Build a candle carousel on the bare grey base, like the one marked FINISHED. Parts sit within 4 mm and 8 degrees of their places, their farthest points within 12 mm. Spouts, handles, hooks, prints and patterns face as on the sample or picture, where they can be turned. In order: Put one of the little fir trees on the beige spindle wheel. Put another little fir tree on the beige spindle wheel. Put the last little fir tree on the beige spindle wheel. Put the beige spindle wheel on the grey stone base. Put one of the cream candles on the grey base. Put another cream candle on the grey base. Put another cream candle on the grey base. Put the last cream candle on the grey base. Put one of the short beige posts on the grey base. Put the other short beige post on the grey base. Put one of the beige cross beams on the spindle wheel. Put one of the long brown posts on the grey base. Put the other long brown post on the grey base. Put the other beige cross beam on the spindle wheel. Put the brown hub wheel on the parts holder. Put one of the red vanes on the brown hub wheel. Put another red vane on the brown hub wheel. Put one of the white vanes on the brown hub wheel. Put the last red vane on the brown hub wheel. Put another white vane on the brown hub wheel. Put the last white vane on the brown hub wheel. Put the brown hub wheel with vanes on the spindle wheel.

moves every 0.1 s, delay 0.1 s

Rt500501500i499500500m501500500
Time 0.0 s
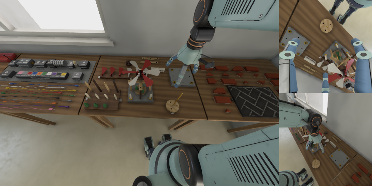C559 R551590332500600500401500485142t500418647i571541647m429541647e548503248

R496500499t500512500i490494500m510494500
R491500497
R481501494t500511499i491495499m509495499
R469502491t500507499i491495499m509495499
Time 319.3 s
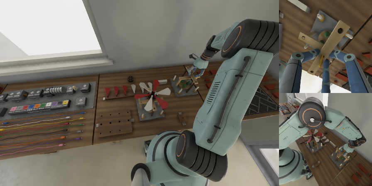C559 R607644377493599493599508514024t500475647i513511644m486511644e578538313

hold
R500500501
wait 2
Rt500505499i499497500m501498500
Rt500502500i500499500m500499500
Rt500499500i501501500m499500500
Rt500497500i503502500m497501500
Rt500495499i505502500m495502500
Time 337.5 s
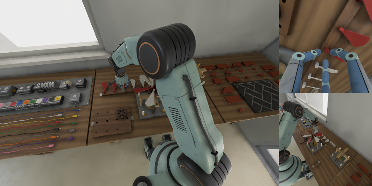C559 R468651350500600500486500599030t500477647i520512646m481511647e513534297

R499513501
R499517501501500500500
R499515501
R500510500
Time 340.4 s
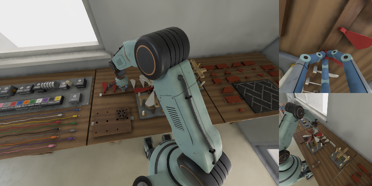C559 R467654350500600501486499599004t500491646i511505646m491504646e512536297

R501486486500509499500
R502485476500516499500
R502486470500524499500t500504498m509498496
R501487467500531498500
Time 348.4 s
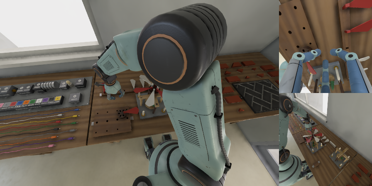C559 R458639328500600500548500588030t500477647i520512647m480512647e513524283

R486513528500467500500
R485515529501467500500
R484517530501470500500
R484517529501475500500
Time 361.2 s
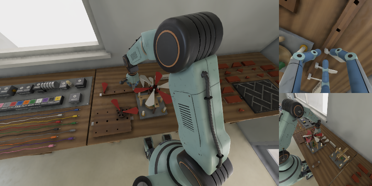C559 R487650353499600500485500599029t500477647i520511647m480511647e522529296

hold
hold
R500503500
R500507500
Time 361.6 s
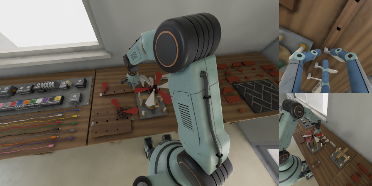C559 R487650353500600500485500599029t500477647i520511647m480511647e522530297

R500514501501501500500
R499517501
R499515500
R500510500
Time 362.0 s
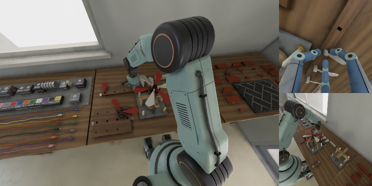C559 R487656353500600500486500599029t500477647i520511647m480511647e521533299

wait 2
R500500500
hold
Rt500505500i494497500m504498500
hold
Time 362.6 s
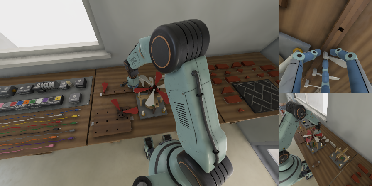C559 R487658353500600501486499599029t500478647i520511647m480511647e520533300

Rt500505500m504498500
Rt500505500i494497499m505497500
Rt500505500i494497499
Rt500505500m505497500
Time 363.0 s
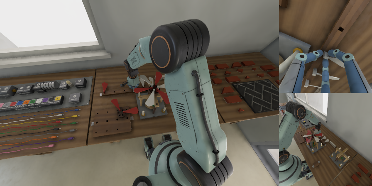C559 R487658353500600501486499599016t500484647i513507647m485508647e520533300

Rt500505500i496497500m505497500
Rt500505500i498499500m505497500
Rt500505500i500501500m500500499
Rt500502498i496498497m505498497
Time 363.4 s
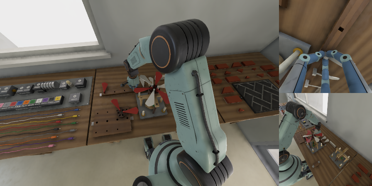C559 R487658353500600501486500599007t500490647i510506647m488506648e520533300

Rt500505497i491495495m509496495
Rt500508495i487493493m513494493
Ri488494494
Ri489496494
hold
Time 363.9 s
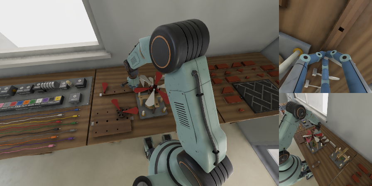C559 R487658353500600501486500599004t500491646i509504646m490505646e520533300

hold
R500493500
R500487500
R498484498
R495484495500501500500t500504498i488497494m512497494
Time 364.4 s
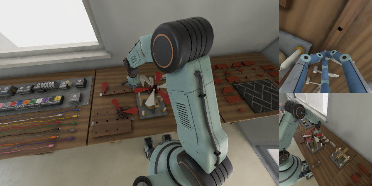C559 R487655353500600501486499599001t500495644i509503646m490504646e521532299

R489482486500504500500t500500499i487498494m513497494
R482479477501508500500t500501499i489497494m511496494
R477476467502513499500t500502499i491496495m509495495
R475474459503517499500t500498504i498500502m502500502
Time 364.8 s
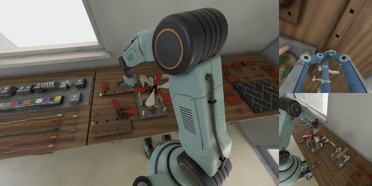C559 R480645344501600503498497600000t500495643i507503645m492504645e521524289

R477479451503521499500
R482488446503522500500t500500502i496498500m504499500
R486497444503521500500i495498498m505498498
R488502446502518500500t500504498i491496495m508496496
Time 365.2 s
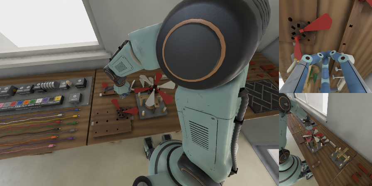C559 R471638321503600508528491596000t500494647i508504648m492504648e521517276

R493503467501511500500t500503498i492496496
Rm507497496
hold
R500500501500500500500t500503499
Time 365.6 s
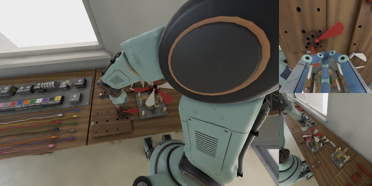C559 R470639313504600509537490592000t500494646i507504648m493504647e520515273

R500499504500501500500
R502498510500502500500i493497496m506497497
R504499524500507501500
R506500537499513502500t500502498
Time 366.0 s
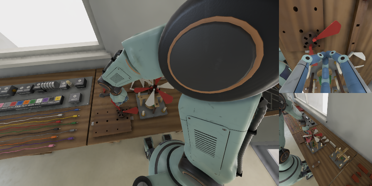C559 R470639318504600509542490590000t500494646i507504648m493504647e520516275

R506501548499521503500
R507502555499527503500
R507504557498531503500i494498497m506498497
R505506556498533503500
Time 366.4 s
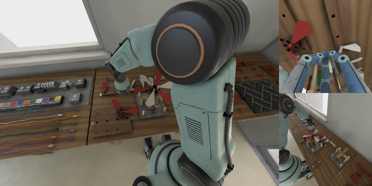C559 R473639337502600505568494573000t500494646i507504648m493504647e519521283

R507511556498533502500
R512515554498532502500t500502499m505498497
R515517550499527502500
R515515544500521501500
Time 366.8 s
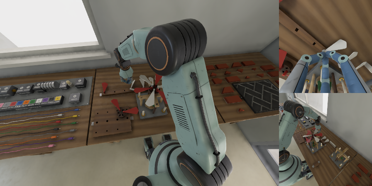C559 R477645361501600500595499532000t500494646i507504648m493504647e518532297

R511512533500513501500
R507509521500507500500
R504505510
hold
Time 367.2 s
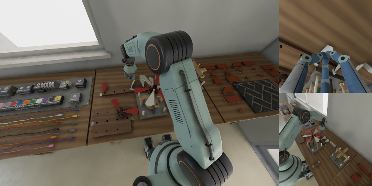C559 R482650374500600499599500515000t500494646i507504648m493504647e518543307

R500500500
hold
Rt500501499i495499497
R501504499
R502509498
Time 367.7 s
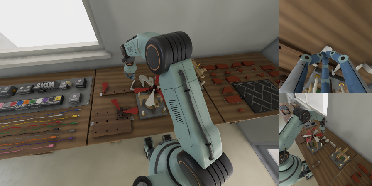C559 R482650374500600500599500515000t500493645i507504647m493504647e518543307

R503513498
R504514498
R505512498
R506508498
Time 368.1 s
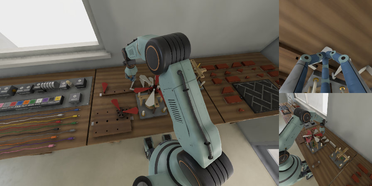C559 R484656373500600500599500515000t500493645i507504647m493504647e518544308

R507505499
R508503500
R508504500
R507504501
